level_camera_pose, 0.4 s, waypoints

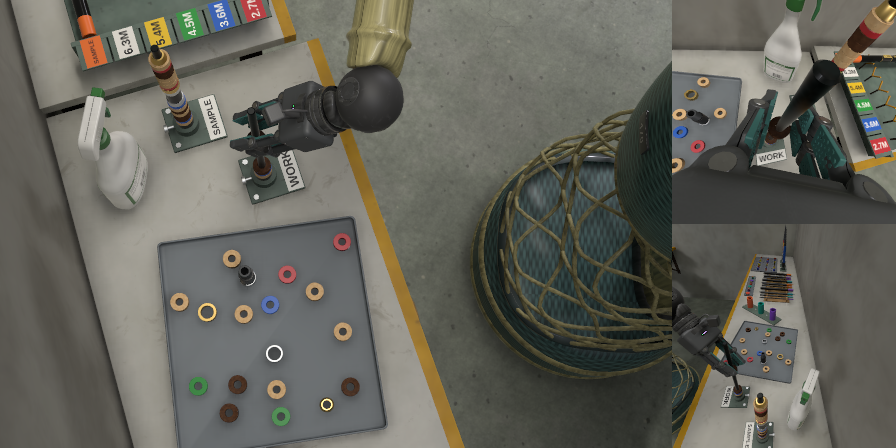R -95 1156 422, -71 71 5, 7 1 100, 29. Camera 1371, 2 97 24, 100 -2 0
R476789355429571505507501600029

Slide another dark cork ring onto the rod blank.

R476812356430571505507501600000
